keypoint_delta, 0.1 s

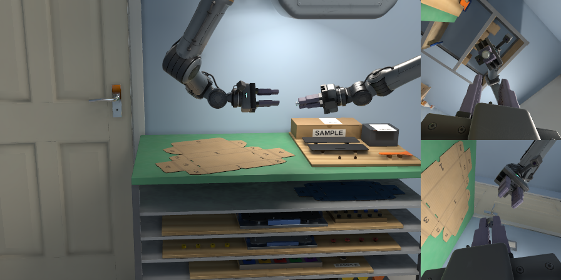R 330 356 1876, -97 19 13, -22 -92 -32, 9. L 232 333 1857, 100 0 6, -3 -88 48, 30. Base. Camera 1442, 0 25 97, 100 0 0

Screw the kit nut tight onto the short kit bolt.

R495500508490465478499480467 L523500502499508511500492489 B500500500
